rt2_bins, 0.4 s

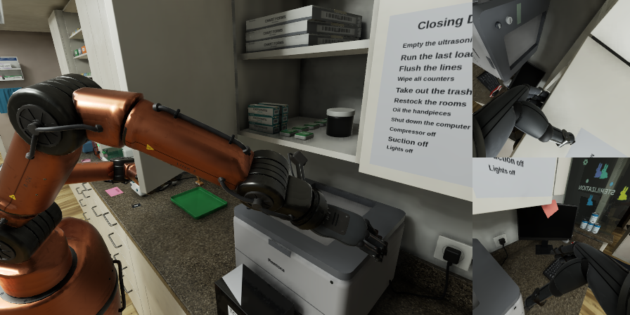R 488 -636 424, 61 17 -77, 26 -97 -1, 81, tips 13 -10 103, 18 89 104, 3 90 105, -11 90 102. L 466 -217 517, 27 -42 86, -59 63 50, 68, tips 13 2 104, 17 -78 105, 3 -79 105, -10 -81 102. Camera 92 -804 717, 60 73 -33, 76 -65 -4

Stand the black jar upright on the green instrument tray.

0 151 145 145 134 107 139 0 128 128 128 128 128 128 128 128 128 128 128 128 112 165 128 124 132 111 35 128 128 128 128 126 128 128 128 128 128 128 128
